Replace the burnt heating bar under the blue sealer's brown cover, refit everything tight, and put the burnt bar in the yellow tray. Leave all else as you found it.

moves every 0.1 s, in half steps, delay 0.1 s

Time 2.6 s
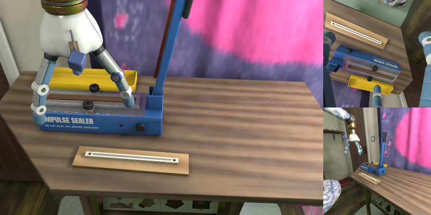C540 R470570342500600499402500520142t500418647i571541647m429541647e467492262

R500502500
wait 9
B504501500
B512503500
B523506500
B533508500
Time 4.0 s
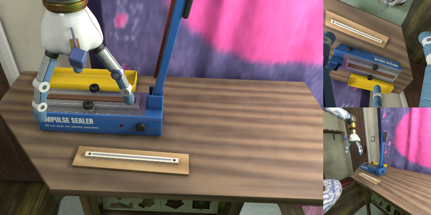C540 R470570346500600499402500520142t500418647i571541647m429541647e467492267

B537509500
B535509500
B528507500
B517504500
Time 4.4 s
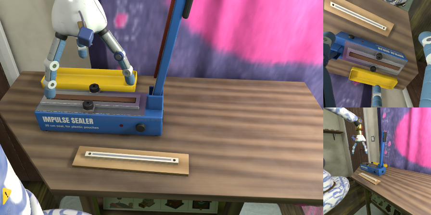C540 R469570361500600499402500520142t500418647i571541647m429541647e466492281

hold
hold
hold
hold
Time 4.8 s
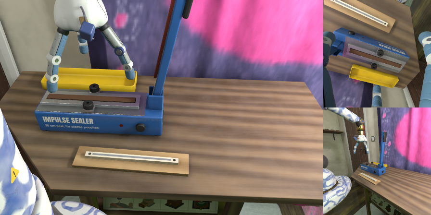C540 R469570362500600499402500520142t500418647i571541647m429541647e466492283

hold
hold
hold
R498506503500504500500
R495514511500516500500
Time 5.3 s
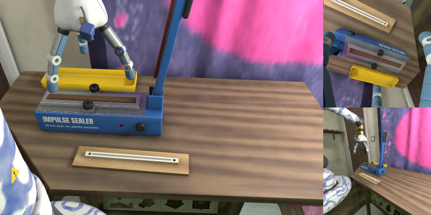C540 R469570362500600499402500521142t500418647i571541647m429541647e466492283

R490526524501534498500
R484538537501552498500
R480546544501564498500
R476552547502568501500
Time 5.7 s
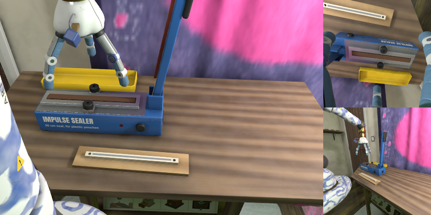C540 R466577369501600499414502551142t500418647i571541647m429541647e466493291

R474554543502568501500
R475548537503562502500
R481538528503550502500e505508531
R488526516502532501500
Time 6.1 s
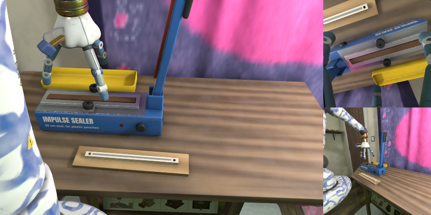C540 R462586376501600500441501581142t500418647i571541647m429541647e466494299

R496514507
R497506501502504501500
hold
hold
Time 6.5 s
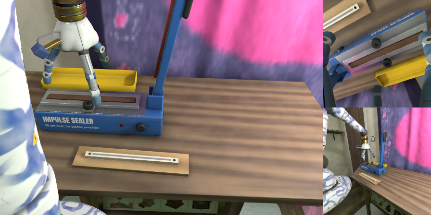C540 R461588378500600500450500587142t500418647i571541647m429541647e466495302

hold
hold
hold
R500504500
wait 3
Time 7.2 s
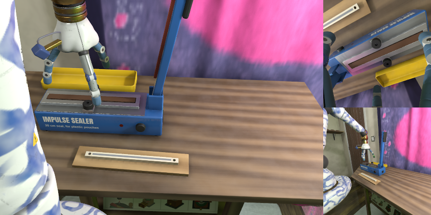C540 R461588378500600500450500586142t500418647i571541647m429541647e466495302

R500504500500524500500t500504500i496498500m504498500
R500506500499552502500t500510500i492495500m508495500
R500510500499578502500t500512500i490494500m510494500
R501510498500594500500t500510500i491495500m509495500
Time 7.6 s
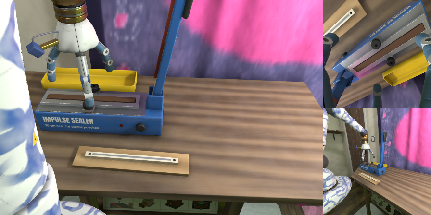C540 R461589378500600500480500598129t500428647i563536647m437536647e466495303

R501510498500604500500t500507500i491495500m509495500
R500510500500604500500t500505500i491495500m509495500
R502512501499604502500t500505500i491495500m509495500
R501512498501606503500t500506500i491495500m509495500
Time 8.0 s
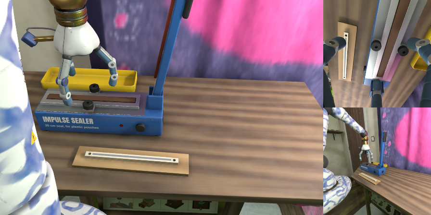C540 R461591378500600499552500585106t500436647i552530647m448530647e465495303

R501512498502606501500t500507500i491495500m509495500
R501512498500604500500t500508500i490494500m510494500
R500512500500606500500t500508500i490494498m510494498
R501512498499606502500t500508499i490494493m510494493
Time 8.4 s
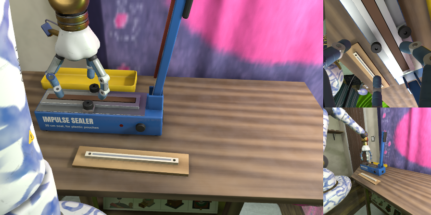C540 R461593377500600500596500526082t500446647i540523647m460523647e464496304

R501510498499606502500t500508500i490494489m510494489
R500512500500606500500t500508499i490494488m510494488
R498512499500606500500t500511493i490494492m510494492
R501512498500606500500t500512489i492496496m508496496
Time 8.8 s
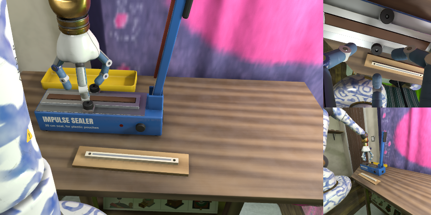C540 R461595377500600500588500453054t500457645i527515634m473515634e463496305

R501510498500604500500t500512488i497499499m503499499
R500510500500600500500t500511493i497499500m503499500
R500510500500578500500t500508496
R500508500500552500500t500504500i497498498m503498498
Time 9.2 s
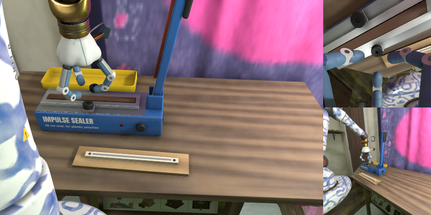C540 R461597377500600500539500408037t500472633i522513633m478513633e461496305

R501506498500540500500t500505499i486491492m514492492
R501506498500536500500t500497500i500499500m499500500
R500508500499536502500t500501499i504502502m496502502e485500498
R500514500499536502500t500501500e456506504
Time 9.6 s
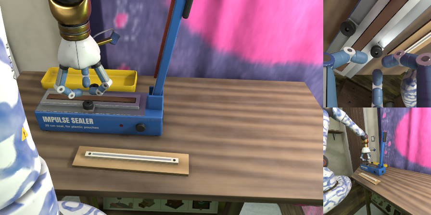C540 R461598377500600499512499401031t500473633i518510631m481511631e460496306

R498524499500540500500e429512509
R497526501500534500500t500501500i501501501e432514508
Re463510503
hold
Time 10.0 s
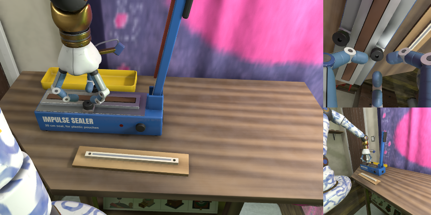C540 R461602377500600499490499400034t500475633i522512632m478513632e449499307

R503502499501500498500
hold
hold
R500516500e490504505
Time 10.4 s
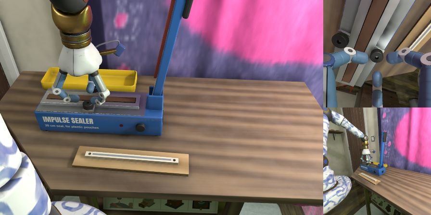C540 R461602377500600500490500401034t500475632i522513633m478513632e448499308

R497530501e478510513
R497534501e476512516
R500528500e482510510
R503522499e486508508
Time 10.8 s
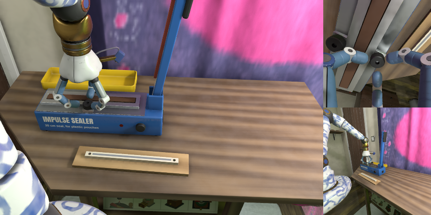C540 R461607377500600500490500401034t500475632i522513633m478513632e443502311

R500516500e488506504
R500510500
hold
hold
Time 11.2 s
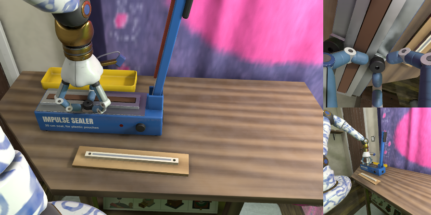C540 R461609377500600500490500401034t500476631i522513633m478513632e441502311

Rt500499502
hold
R498504499t500498503
R498502499t500501502i498498500m502499501
R500502500t500504501i496497500m504498500
Ri496497500
Rt500504500i495498500m504497500
